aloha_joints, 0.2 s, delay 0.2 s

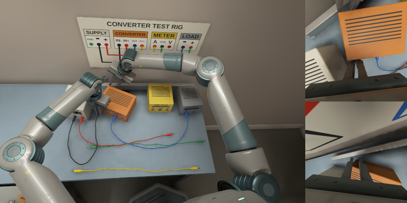R joints 102 15 -113 70 -73 54 -82, 792 -19 75, 25 28 -93, -70 -61 -37, 23. L joints 90 23 -91 83 90 -88 12, 680 103 43, 0 0 -100, -74 -67 0, 10. Torso joints 598. Base. Camera 196 141 931, 42 -31 -85, -45 -89 10
[1.574, 0.403, -1.597, 1.449, 1.570, -1.544, 0.213, 0.08, 1.785, 0.264, -1.977, 1.215, -1.266, 0.938, -1.423, 0.18, 0.598, 0.000, 0.000, 0.000]

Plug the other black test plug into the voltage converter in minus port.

[1.574, 0.402, -1.596, 1.449, 1.572, -1.546, 0.214, 0.18, 1.784, 0.264, -1.976, 1.213, -1.264, 0.939, -1.426, 0.18, 0.598, 0.000, 0.000, 0.001]
